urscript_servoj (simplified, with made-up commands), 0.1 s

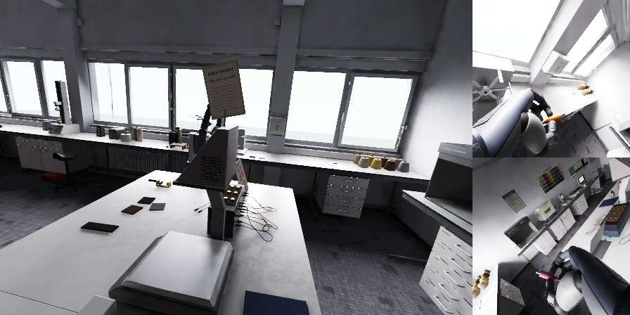R joints 159 59 -79 88 -100 107 -68, 386 -370 674, 82 43 -38, 43 -90 -10, 2, tips 18 34 106, 19 57 108, 7 44 64, -10 43 57, -22 41 52. L joints 148 57 -63 89 -107 113 -69, 387 374 673, 82 -43 -38, -42 -90 10, 2, tips 18 -34 106, 19 -57 108, 7 -45 63, -10 -43 56, -22 -42 51. Torso joints 720. Base. Camera 603 -2613 761, -4 97 -25, 100 6 7
right: servoj([2.7704, 1.0254, -1.3768, 1.5444, -1.7467, 1.8654, -1.1796])
right: rq_move(251)
right: set_thumb([0.018, 0.034, 0.106])
right: set_index([0.019, 0.057, 0.108])
right: set_middle([0.007, 0.044, 0.064])
right: set_ring([-0.010, 0.043, 0.057])
right: set_little([-0.022, 0.041, 0.052])
left: servoj([2.5833, 0.9946, -1.1079, 1.5475, -1.8693, 1.9730, -1.2000])
left: rq_move(250)
left: set_thumb([0.018, -0.034, 0.106])
left: set_index([0.019, -0.057, 0.108])
left: set_middle([0.007, -0.045, 0.063])
left: set_ring([-0.010, -0.043, 0.056])
left: set_little([-0.022, -0.042, 0.051])
set_torso([0.720])
set_base([0.000, 0.000, 0.0000])

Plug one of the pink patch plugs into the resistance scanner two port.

right: servoj([2.7681, 1.0253, -1.3778, 1.5429, -1.7473, 1.8632, -1.1806])
right: rq_move(255)
right: set_thumb([0.019, 0.038, 0.105])
right: set_index([0.019, 0.052, 0.106])
right: set_ring([-0.010, 0.043, 0.056])
left: servoj([2.5814, 0.9934, -1.1088, 1.5464, -1.8700, 1.9712, -1.2000])
left: rq_move(254)
left: set_thumb([0.019, -0.038, 0.105])
left: set_index([0.019, -0.051, 0.105])
left: set_little([-0.021, -0.042, 0.052])
set_base([0.057, -0.001, -0.0293])
